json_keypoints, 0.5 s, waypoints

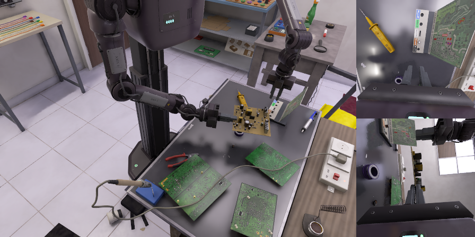R 346 154 135, 78 62 2, -2 -1 100, 2. L 379 395 165, 1 0 -100, 95 31 1, 18. Base. Camera 769 -493 847, -57 44 -70, 61 79 0
{"right": {"points": [252.1, 79.0, 132.5, 346.2, 153.8, 123.7, 345.9, 153.6, 145.8]}, "left": {"points": [377.7, 395.8, 284.9, 396.6, 401.3, 165.0, 360.5, 389.3, 164.8]}, "base": [0.0, 0.0, 0.000]}

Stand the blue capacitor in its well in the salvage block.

{"right": {"points": [252.1, 79.1, 132.5, 346.2, 154.0, 125.8, 345.7, 153.6, 146.0]}, "left": {"points": [390.7, 299.8, 320.8, 410.0, 306.2, 201.1, 373.9, 293.9, 200.6]}}
